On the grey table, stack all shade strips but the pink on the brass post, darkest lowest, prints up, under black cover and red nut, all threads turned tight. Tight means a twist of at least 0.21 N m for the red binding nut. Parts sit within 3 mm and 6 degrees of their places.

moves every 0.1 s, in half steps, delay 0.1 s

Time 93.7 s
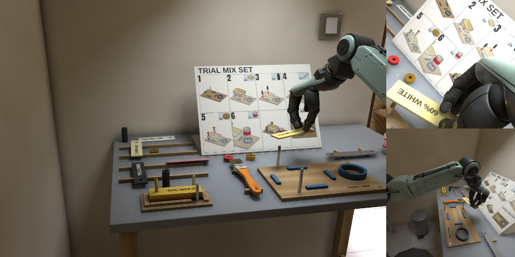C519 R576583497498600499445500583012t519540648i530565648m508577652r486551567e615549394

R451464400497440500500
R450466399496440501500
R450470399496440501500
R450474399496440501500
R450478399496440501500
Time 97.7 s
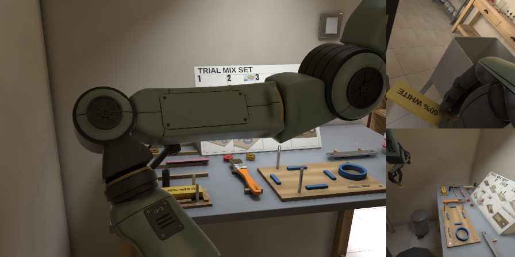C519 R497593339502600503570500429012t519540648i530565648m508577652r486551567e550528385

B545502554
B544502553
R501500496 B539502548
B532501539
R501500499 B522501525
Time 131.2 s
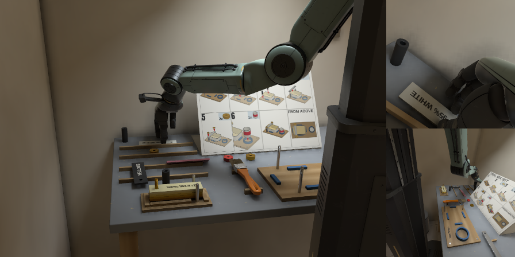C519 R473614546498600500480500598030t520539649i531599650m509578650r487548580e558537475

Ri500495500
Ri500495500
Ri500495500
Ri500495500
Ri500495500
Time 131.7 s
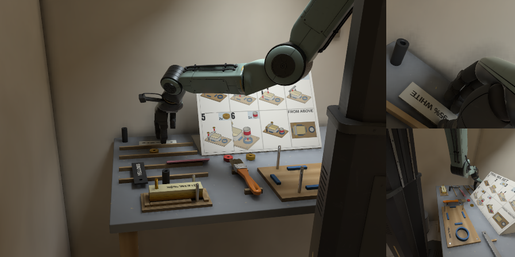C519 R473614546498600500480500598027t520539649i531591650m509578650r487548580e557537475

Rt500499500i500495500
Ri500495500
Ri500495500
Rt500499500i500495500
Ri500495500
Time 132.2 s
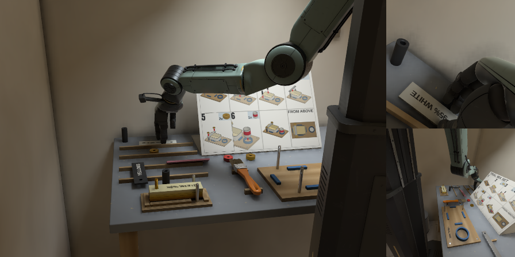C519 R473614546498600500480500598023t520538649i531583650m509578650r487548580e557537475

Rt500499500i500495500
Rt500499500i500495500
Ri500495500
Rt500499500i500495500
Rt500499500i500495500
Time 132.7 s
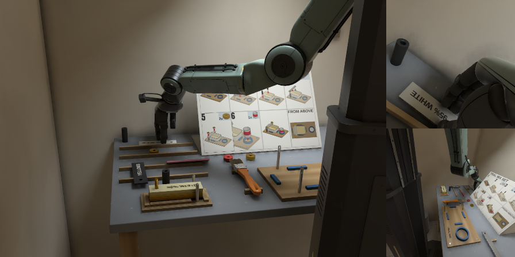C519 R473614546498600500480500598020t520538648i531576650m509578650r487548580e558537475

Ri500494500
Rt500499500i500494500
Ri500499500m499499500
Rt500505499i499498499m499497499r500500499
Rt501509498i499496498m499495498r500500496
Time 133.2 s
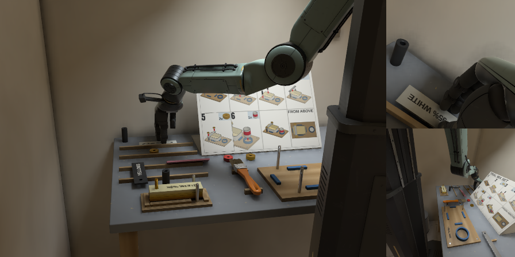C519 R473614546497600500480500598019t519536649i531571650m508577650r487548580e558537475

Rt501512497i499495498m500495498
Rr500500496
Rr500500497
Rr500500497
Rr500501497
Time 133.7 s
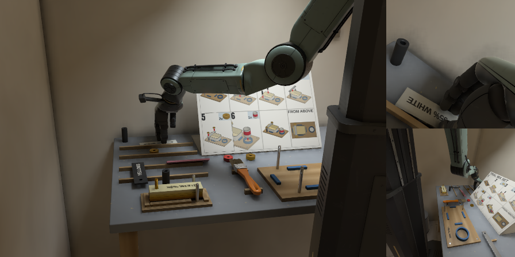C519 R473614545498600500480500598016t519537648i530570650m508575649r487548573e558537475

Rr500501497
hold
Rr500501497
hold
hold
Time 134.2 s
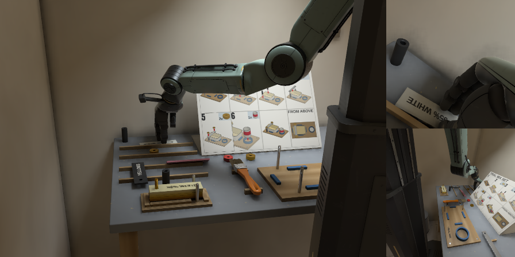C519 R473614546498600500480500598016t519537648i530570650m508575649r487550569e557537475

R500496500r500501498
R500492500
R500488503
R500484503
R501480501
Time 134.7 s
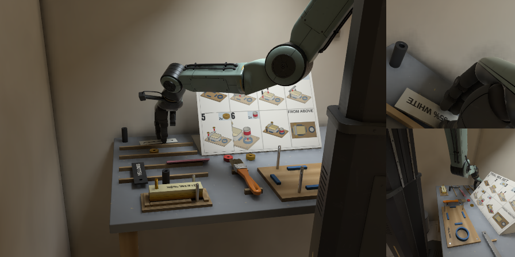C519 R473612546498600500480500598016t518538648i530570650m508576649r487551567e558537475

R500480500
R500484500
R500488500
hold
hold
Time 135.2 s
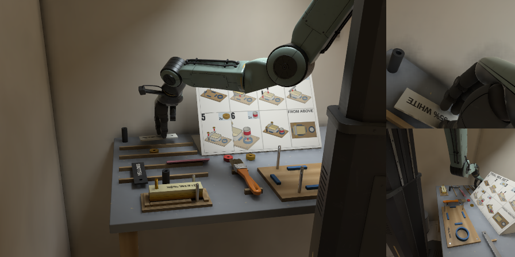C519 R473608546498600500480500598016t518538648i530570650m508576649r487551567e559537475

hold
R500476500
R500454500
R501442496500496500500
R502440490500490500500
R499450479499478499500
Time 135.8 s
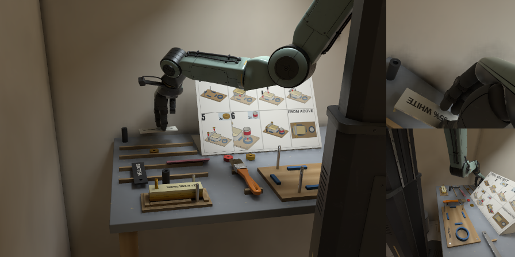C519 R473599546497600500479500598016t518538648i530570650m508576649r487551567e560538474

R499466467499466499500
R498484458500454500500
R498496449499444501500
R500500445499442501500
R498502443499442501500
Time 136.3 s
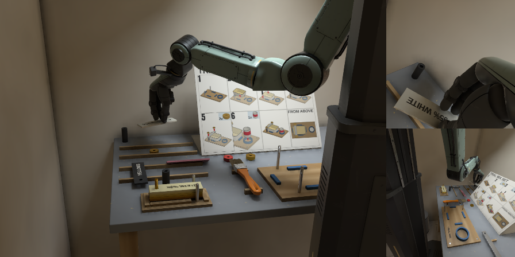C519 R472591534498600499441500581016t518538648i530570650m508576649r487551567e570543469

R498502443499442501500
R497502445497440500500
R497502445497440500500
R500502445499442501500
R498502443499442501500
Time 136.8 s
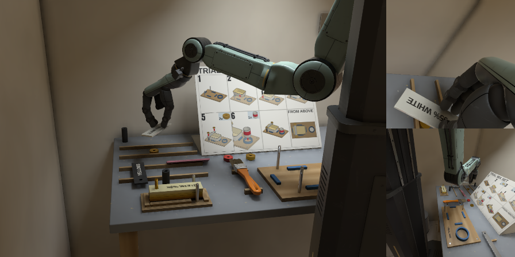C519 R472591518499600498407500536016t518538648i530570650m508576649r487551567e575545467

R497502445497442500500
R497502445497440500500
R497502445497440500500
R498502443497442500500
R498502443499442499500
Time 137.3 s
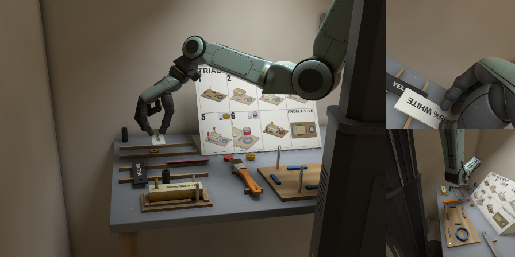C519 R471592504500600498401500486016t518538648i530570650m508576649r487551567e573544469

R498502443499442499500
R498502443497440500500
R497502445497440500500
R497502445499442499500
R495502443499442499500
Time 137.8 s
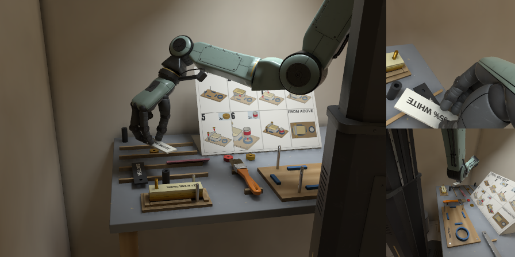C519 R470592488501600499427500431016t518538648i530570650m508576649r487551567e563540471

R497500442499442499500
R500500442499442499500
R498502443499440499500
R498502443499440499500
R497500445500444497500
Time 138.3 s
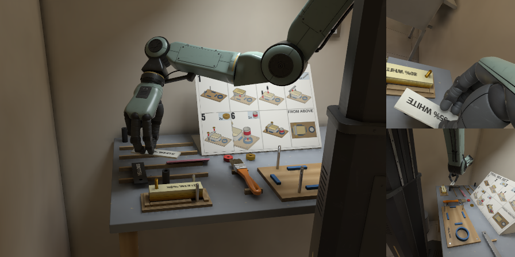C519 R470593472502600499476500403016t518538648i530570650m508576649r487551567e550534471

R497500450500450497500
R498500458499456499500
R501500469499468499500
R502498482500480500500
R500498492500492500500
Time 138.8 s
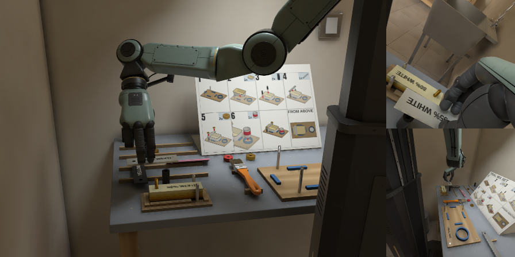C519 R469593461503600500515500401016t518538648i530570650m508576649r487551567e541528468

hold
hold
hold
R516502490500502500500
R533504477499504499500
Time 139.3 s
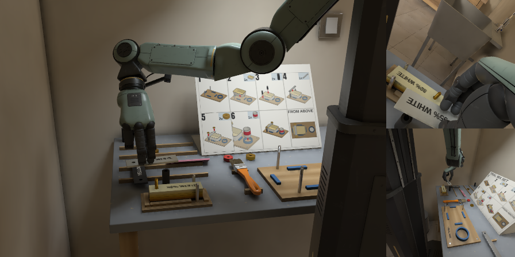C519 R469593459503600500518500402016t518538648i530570650m508576649r487551567e540528467

R544506468499508499500
R549506464499508501500
R549506464497508500500
R543508467499506499500
R529512478499504499500
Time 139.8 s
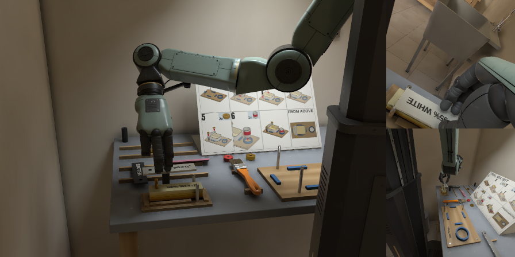C519 R483594449503600499511499401016t518538648i530570650m508576649r487551567e556539461

R514514489
R504514496
R500512500
R501508501
R501504501
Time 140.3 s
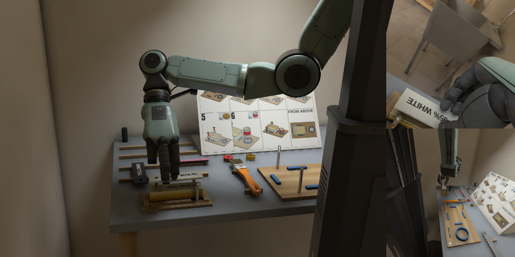C519 R485598448503600498510498401016t518538648i530570650m508576649r487551567e558540460

R500502500
hold
hold
R500506500
R500514500
R500520500
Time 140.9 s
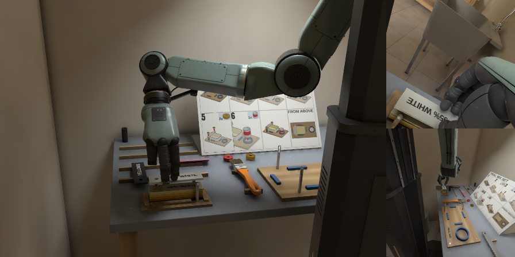C519 R485599448503600498510498401016t518538648i530570650m508576649r487551567e558540460

R500522500
R501518501
R501510501
R501504499
R501502499
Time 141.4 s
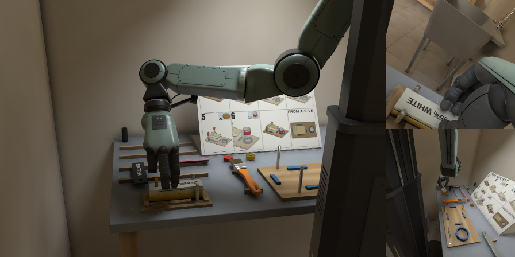C519 R485603448503600498510498401016t518538648i530570650m508576649r487551567e558540461

hold
hold
Rt502508498i500497499m500497499r500500501
Rt502499500i500505500m500503500r500499505
Rt501490500i501514500m500510500r500499508
Rt501486500i500512500m500512500r500500508
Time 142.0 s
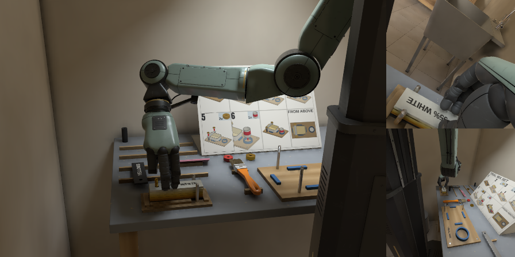C519 R485604448503600498510498401018t519538648i531573650m508577649r487550570e558540460

Rt500486500i500512500r500499507
Rt500493500r500498505
Rt500498500
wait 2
R500498500
R500492500t500501500
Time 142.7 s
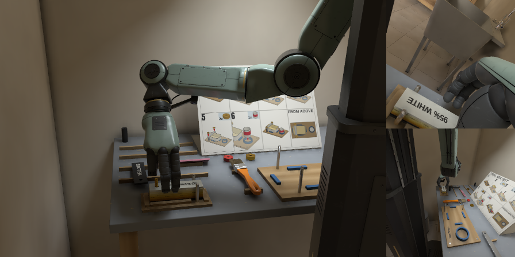C519 R485604448503600498510498401045t519524648i531588650m508588649r487548580e558540460

R500484500
R499474501500502500500
R499460504500506500500
R494456511500514500500
R487462518500524500500
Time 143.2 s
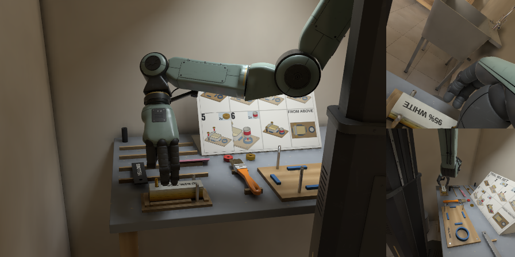C519 R484596449503600498507498400045t519524648i531588650m508588649r487548580e559540461

R480476528501536499500
R474490536501546499500
R471498539500552500500
R471502542500556500500
R469502543501556501500
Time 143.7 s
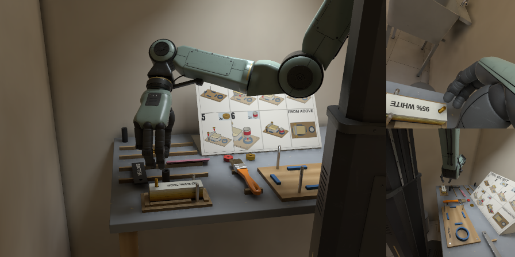C519 R479592456503600498472499404045t519524648i531588650m508588649r487548580e562541463

R469502543503556500500
R468502542503556500500
R468502542501556501500
R469502543501556501500
R469502543501556501500
